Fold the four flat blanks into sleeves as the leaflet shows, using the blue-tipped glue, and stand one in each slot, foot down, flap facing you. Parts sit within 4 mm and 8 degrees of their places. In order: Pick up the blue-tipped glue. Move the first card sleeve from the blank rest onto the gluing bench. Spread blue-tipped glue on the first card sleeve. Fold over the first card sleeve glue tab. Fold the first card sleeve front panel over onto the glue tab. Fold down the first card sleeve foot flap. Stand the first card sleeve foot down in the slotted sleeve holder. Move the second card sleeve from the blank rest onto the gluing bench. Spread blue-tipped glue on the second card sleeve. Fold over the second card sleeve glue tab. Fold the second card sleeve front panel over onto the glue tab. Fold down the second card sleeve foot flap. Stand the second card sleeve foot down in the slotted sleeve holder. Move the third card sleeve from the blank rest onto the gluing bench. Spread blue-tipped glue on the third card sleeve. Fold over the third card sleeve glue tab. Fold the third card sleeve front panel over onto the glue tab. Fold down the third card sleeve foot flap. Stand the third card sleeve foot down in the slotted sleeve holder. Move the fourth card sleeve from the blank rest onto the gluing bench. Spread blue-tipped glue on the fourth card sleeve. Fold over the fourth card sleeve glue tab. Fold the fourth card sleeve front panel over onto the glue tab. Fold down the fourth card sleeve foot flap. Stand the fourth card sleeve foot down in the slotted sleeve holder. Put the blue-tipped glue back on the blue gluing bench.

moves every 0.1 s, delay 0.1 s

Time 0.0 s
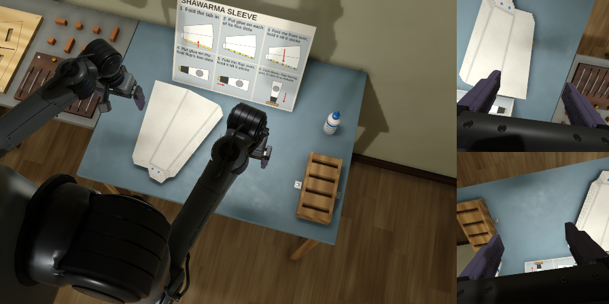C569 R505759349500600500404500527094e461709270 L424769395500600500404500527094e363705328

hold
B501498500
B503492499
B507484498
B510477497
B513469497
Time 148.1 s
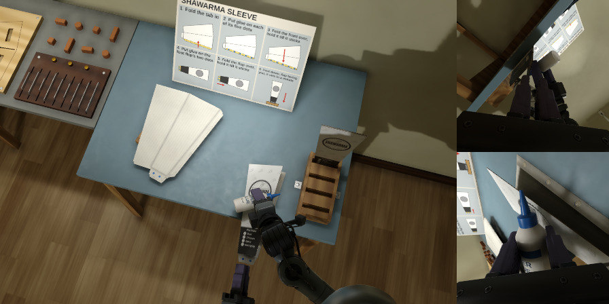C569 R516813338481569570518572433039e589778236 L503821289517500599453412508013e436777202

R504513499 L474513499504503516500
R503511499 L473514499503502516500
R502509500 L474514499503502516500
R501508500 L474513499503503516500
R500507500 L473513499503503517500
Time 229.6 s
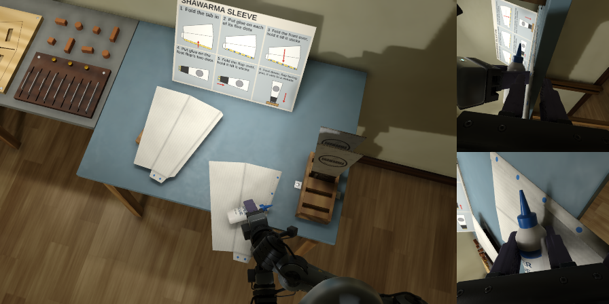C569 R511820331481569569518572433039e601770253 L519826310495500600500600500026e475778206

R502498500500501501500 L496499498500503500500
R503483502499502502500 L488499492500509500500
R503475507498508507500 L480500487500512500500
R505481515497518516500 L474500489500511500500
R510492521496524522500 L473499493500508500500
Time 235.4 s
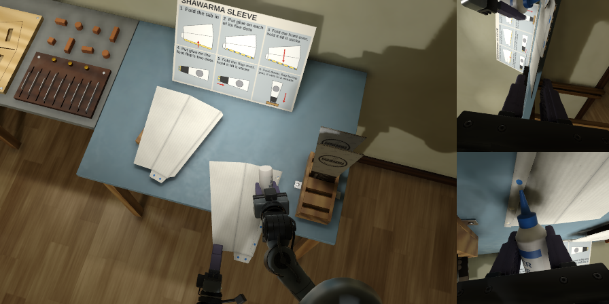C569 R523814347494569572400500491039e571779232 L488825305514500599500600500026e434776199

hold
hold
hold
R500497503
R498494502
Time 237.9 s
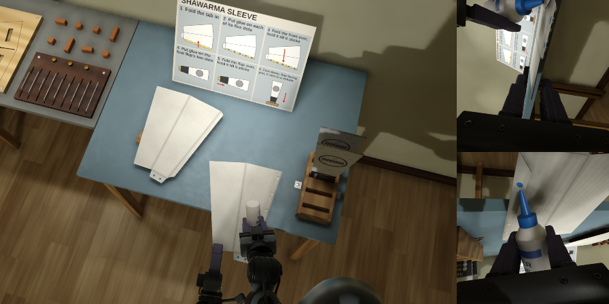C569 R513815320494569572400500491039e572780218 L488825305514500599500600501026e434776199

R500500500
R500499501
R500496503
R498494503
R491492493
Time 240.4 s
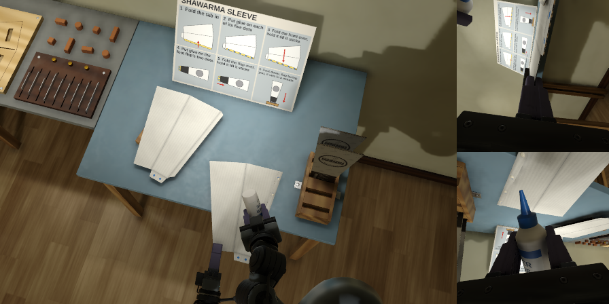C569 R514792324492568573407522470039e563779224 L488824305516500599486599502000e430776200

R501496511503482483500 L504488500505500529500
R500498511503480482500 L505489499505500529500
R499499511503478481500 L506490499505500529500
R498499510503479482500 L508491498504500529500
R499499508503482484500 L509491498505500529500e497500510
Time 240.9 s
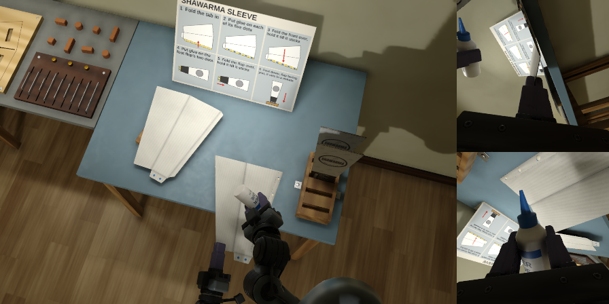C569 R514791330488567573433549444039e571779232 L490818305516500599440580510000e427775203

R499499507503483485500 L509492499505500529500
R498500508503483485500 L510494499505500529500
R498500508503484485500 L511495498505500529500
R499500507502484485500 L512496498505500529500
R499500507502483485500 L512497498504500529500
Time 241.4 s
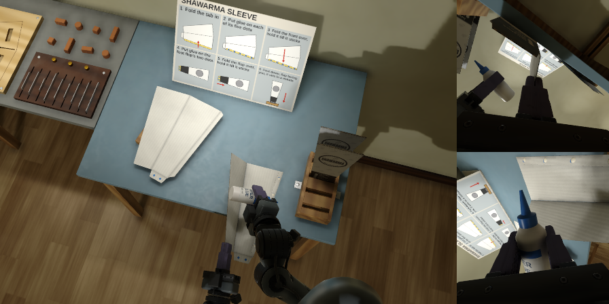C569 R513791335485568572476568431039e581777240 L496814304517500599406530516000e428776208

R499500507503483485500 L512499499504500529500
R499500507503484485500 L512501498505500529500e507503510
R498500507502485487500 L512502498505500529500
R499503504501490492500 L512503498504500529500
R500508500 L511504498504500529500
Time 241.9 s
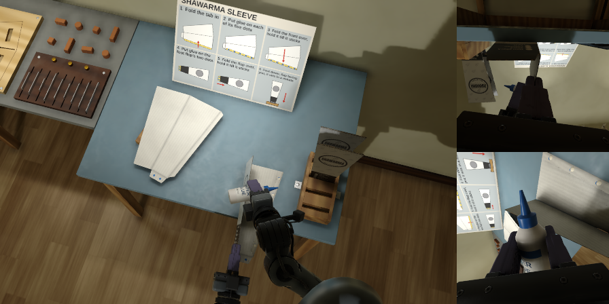C569 R512791338482569570514572432039e584776244 L502813303516499599403479516000e431777211

R500516499 L511506498504500529500
R500522500 L510507498504500529500
R500525501e494504486 L509508498504500529500e511503500
R500527500e494504486 L508509499504501527500e510502499
R499523499 L505506499502501517500
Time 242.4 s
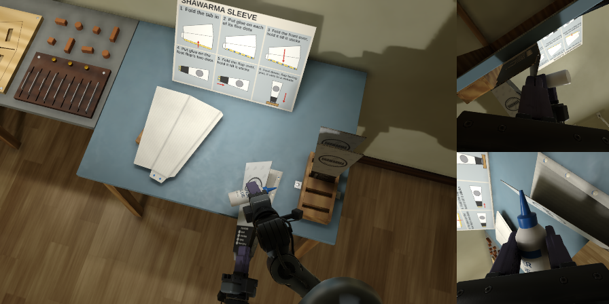C569 R512802339482569570518572433039e582778237 L508817302516500599433426510000e438779213

R500516500
R501511500
R500508499
R500504500
hold
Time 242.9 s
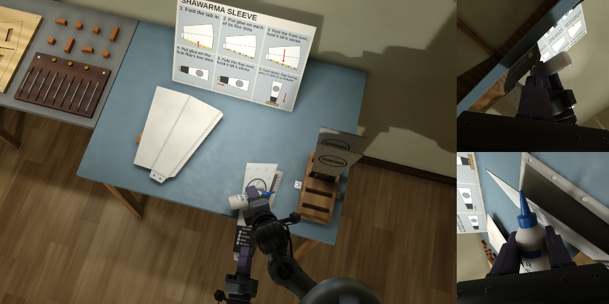C569 R512809339482569570518572433039e582779235 L509818302517500599441420510000e438779213

hold
hold
L500501500500500500513
hold
hold
L500500500
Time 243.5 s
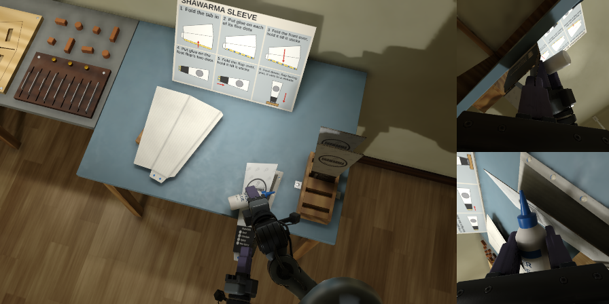C569 R512810339482569570518572433039e582779235 L509818302517499599441420509001e439779213

hold
hold
L499500494
R501501499 L498500484
R502502499 L496501477e496498480
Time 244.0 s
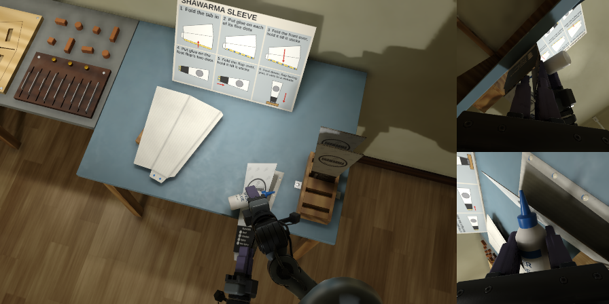C569 R512809339482569570518572433039e582779235 L509818301517500599441420510013e438779213

R502503499 L494501476500500501500e495498477
R503504499 L489503481501500505500
R504507499 L482508491503501510500
R505510500 L477512497503502514500
R505513500 L475513499503503516500
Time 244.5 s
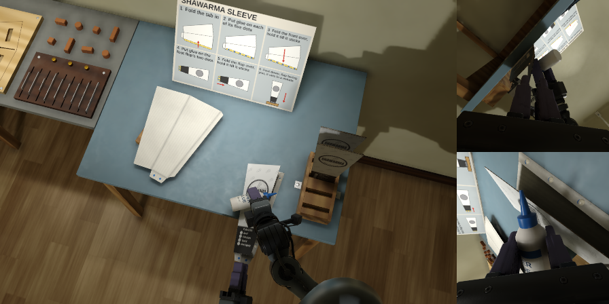C569 R514812338482569570518572433039e583779234 L503820291517500598447415509013e434777205

R504513499 L474514499504503516500
R502511499 L473513499504503516500
R502509500 L474513500504503517500
R501508500 L474513500503502517500
R500506500 L474514500503502516500
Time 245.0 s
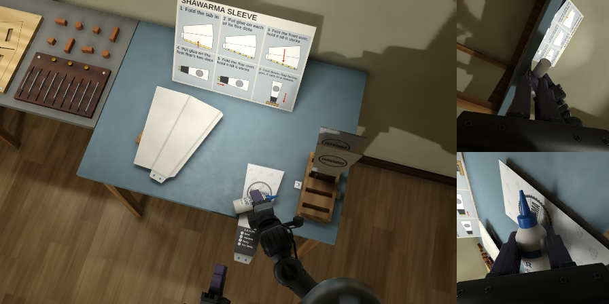C569 R516818338482569570518572433039e584779232 L489827290523499597477403505013e424774207

R500505500 L474514499504503516500
R500504500 L479511499503502512500
L490505500501500506500
hold
hold
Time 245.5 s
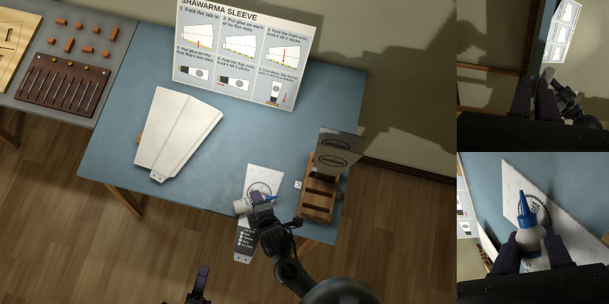C569 R516820338482569570518572433039e584779232 L477833290526500596501400500013e420772208

hold
hold
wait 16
R500502499
R500498499
R500494499
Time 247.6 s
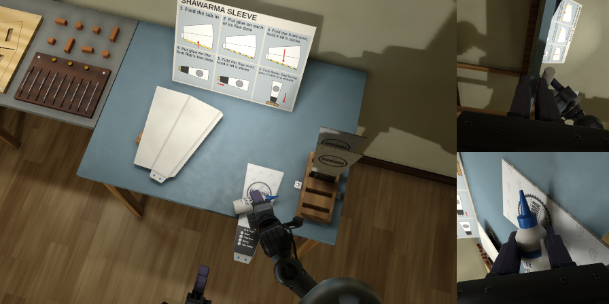C569 R516819338482569570518572433039e584779232 L478833290526500597501400500013e420773208

R499489500
R498489501
hold
hold
hold
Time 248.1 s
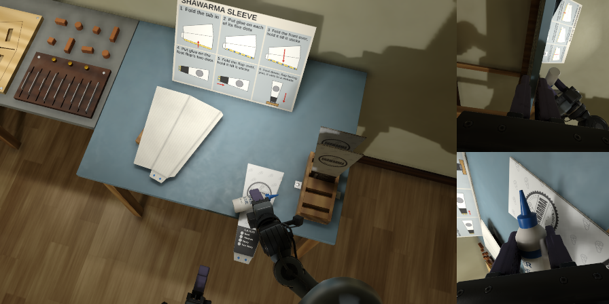C569 R515816338482569570518572433039e584779233 L478833290526500597501400500013e420773208

R498491491497506507500
R495484482494513514500
R489487474492519520500e479503473
R484494469490522525500e471502464
R480497466489522527500e469500460
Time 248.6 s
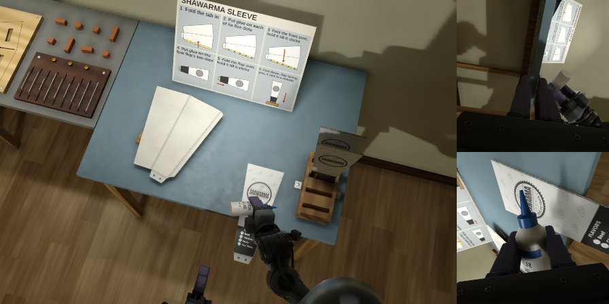C569 R511811327478572566478563425039e575780221 L478833290526500597501400500013e420772208

R480498466490522527500
R480497467490522527500
R481497467489523527500e478492461
R480497466489523527500e490493468
R481498466490521526500e498493470
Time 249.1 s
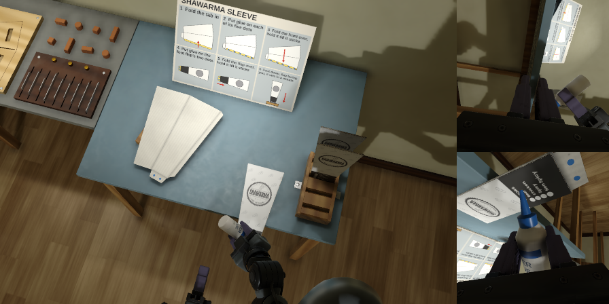C569 R500809309469571563424522438039e563777199 L478833290526500597501400500013e420773208

R484507468493515519500e499492470
R487514471496509512500
R492511482
hold
R500501501499499500500
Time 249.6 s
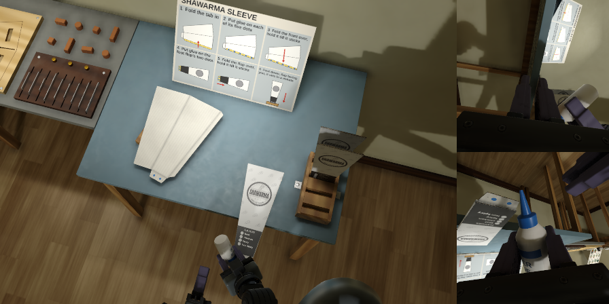C569 R494813297465569563413501451039e562774189 L478833290526500597501400500013e420773208

R501500501
R500500500500500500500
hold
hold
R501499512e504505513
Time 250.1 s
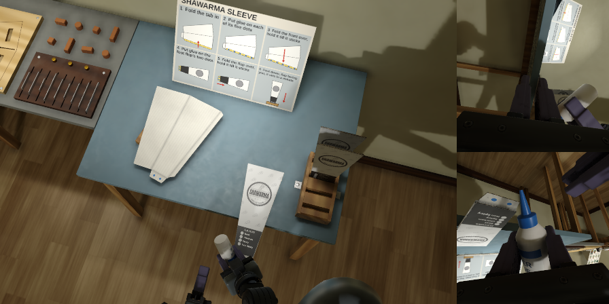C569 R494813297464569563413500450039e562774189 L478833290526500597501400500013e420773208

R501500523e507509527
R501502529e503508527
R501503526
R501505513
R502505501
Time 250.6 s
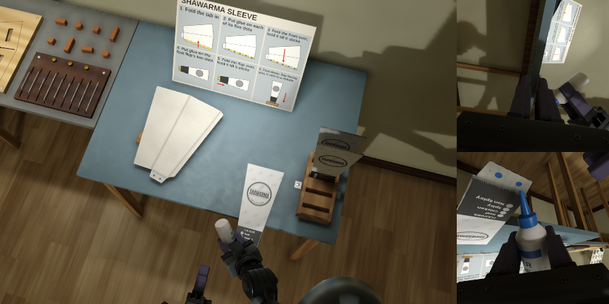C569 R495814309465569563413500450039e563777199 L478833290526500597501400500013e420773208

R502503496 L500500499
R501501498
hold
hold
R499497502
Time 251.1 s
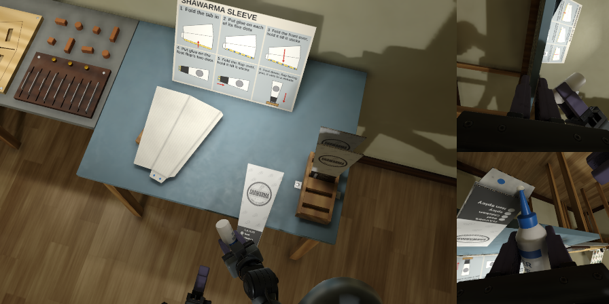C569 R495816308464569563413500450039e564777199 L478833290526500597501400500013e420772208

R499494504
R505493503
R512496499
R513500496
R510503495
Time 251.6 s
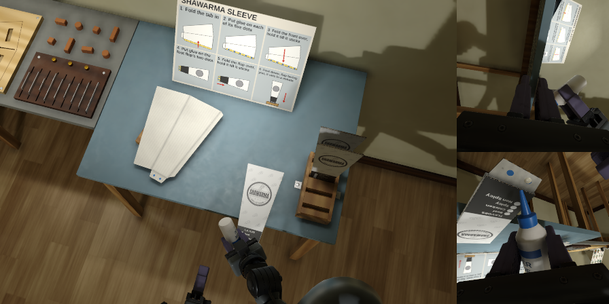C569 R499814308464569563413500450039e566778198 L478833290526500597501400500013e420772208

R505505495
R502505496
R502503497
hold
R500500500
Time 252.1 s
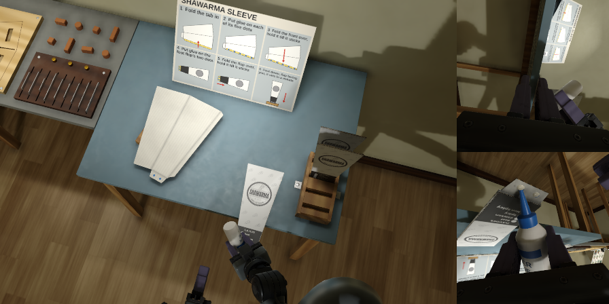C569 R501816306464569563413500450039e567777196 L478833290526500597501400500013e420772208

hold
R498497503
R497494503
R493494492
R489496480
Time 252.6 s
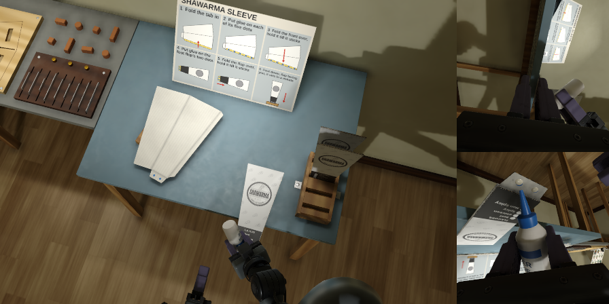C569 R499814306464569562413500450039e567777196 L478833290526500597501400500013e420772208

R488498473
R490498475
R494498486
hold
hold
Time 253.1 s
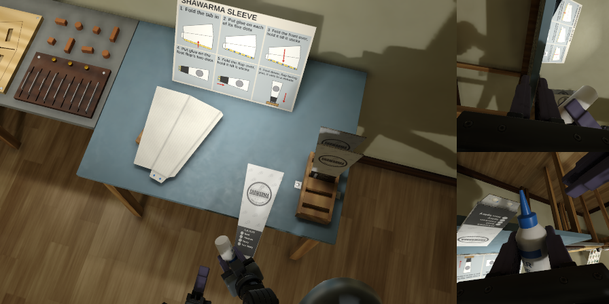C569 R495813296465569563413500450039e567776191 L478833290526500597501400500013e420772208

R500500500
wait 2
R500500500
hold
R500500499
hold
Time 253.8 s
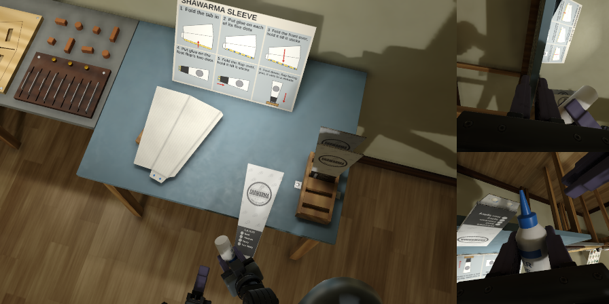C569 R495813296464569563413500450039e567776191 L478833290526500597501400500013e420772208

hold
hold
R504490512501498498500 L500500500500500500507
R509482523503494493500
R513487530507486483500
R516498532510479475500 L503500501
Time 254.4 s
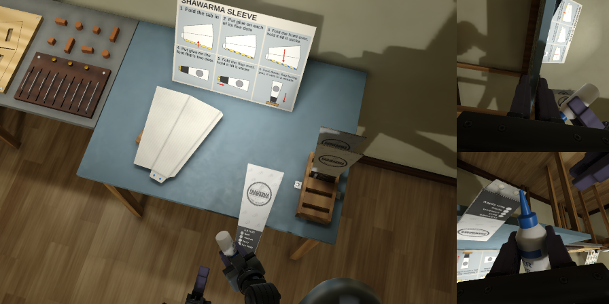C569 R497809302466570562417509444039e569778200 L478833290526500597501400500019e420772208

R517504531511477472500 L516500500500501500500
R517505529511477471500 L530499499e515507505
R517506528511477471500 L536499498
R517505529512477472500 L536499498500500499500
R516505529511477473500 L536499499500501499500
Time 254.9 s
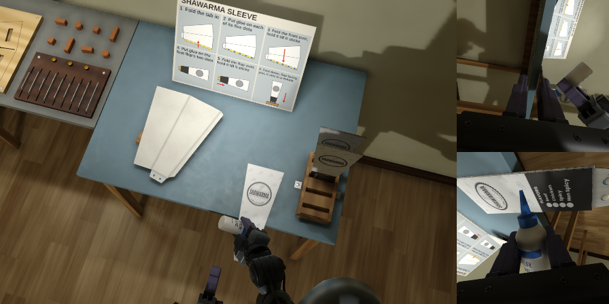C569 R505811317476572565460553425039e580781221 L488833289527500596501400500020e426775209

R515506527510478474500 L535499501
R512509522509483479500 L527498510
R508512515506489486500 L518497517
R503514507503494494500 L508498512
R499514501 L502499504
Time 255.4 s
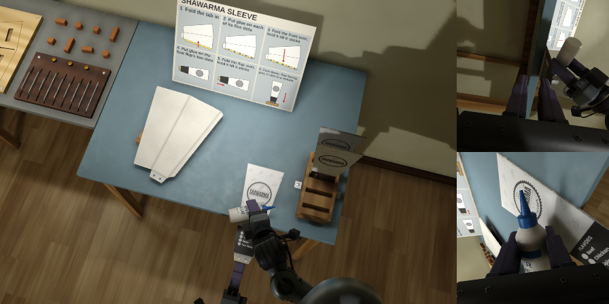C569 R513816331483569570516572433039e591778237 L505832294528500596500400500020e437779212

R499511498500500500500 L500497499
R500507499 L500493499
R500504500 L499492501
L499492501
L500492502
